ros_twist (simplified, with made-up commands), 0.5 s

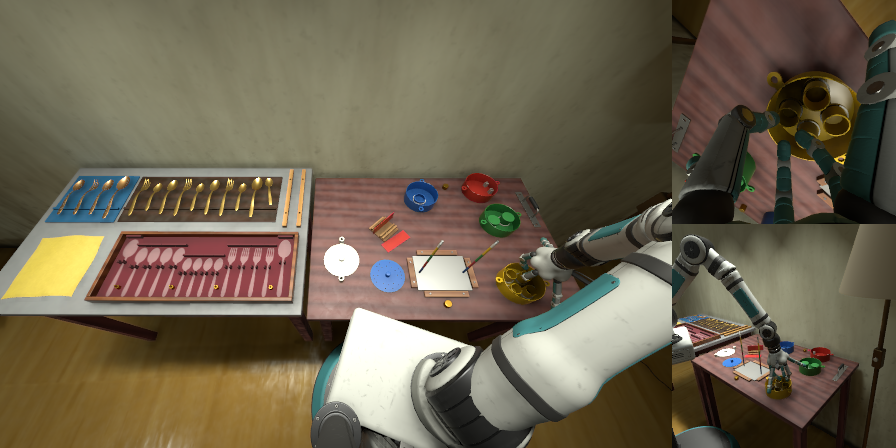R 511 -303 76, 20 -12 -97, -12 98 -15, 29, tips 0 -22 147, 113 -37 129, 13 18 147, -13 18 147, -110 -36 132. Base. Camera 8 207 848, 51 18 -84, 32 -95 0

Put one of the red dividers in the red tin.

twist: {linear: {x: 0.110, y: 0.127, z: 0.048}, angular: {x: 0.08, y: 0.03, z: -0.24}}
gripper: {position: 0.006}
thumb: {thumb_x: 0.000, thumb_y: 0.018, thumb_z: -0.005}
index: {index_x: -0.002, index_y: 0.000, index_z: 0.002}
middle: {middle_x: -0.010, middle_y: -0.014, middle_z: -0.006}
ring: {ring_x: 0.011, ring_y: -0.015, ring_z: -0.005}
little: {little_x: 0.003, little_y: -0.001, little_z: 0.003}
cmd_vel: {linear: {x: 0.000, y: 0.000}, angular: {z: 0.000}}
